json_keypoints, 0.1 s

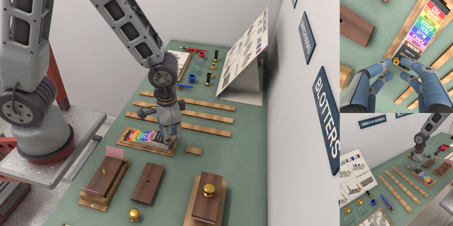R 680 120 908, 6 4 -100, -56 83 0, 16, tips 19 -16 147, 18 16 147, -18 16 146, -18 -15 146. Base. Camera 845 -433 1498, -22 73 -65, 96 29 0
{"arm": {"points": [672.2, 114.9, 1027.8, 690.0, 105.1, 908.1, 669.8, 134.9, 908.1], "thumb": [18.5, -16.2, 146.9], "index": [18.4, 15.9, 146.5], "middle": [-18.4, 15.6, 146.2], "ring": [-18.4, -15.3, 146.4]}, "base": [0.0, 0.0, 0.000]}

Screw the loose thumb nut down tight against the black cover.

{"arm": {"points": [672.1, 116.2, 1027.8, 690.6, 108.1, 908.1, 667.9, 135.9, 908.1], "thumb": [18.5, -16.4, 147.0], "index": [18.4, 16.0, 146.5], "middle": [-18.4, 15.7, 146.2], "ring": [-18.4, -15.4, 146.4]}}
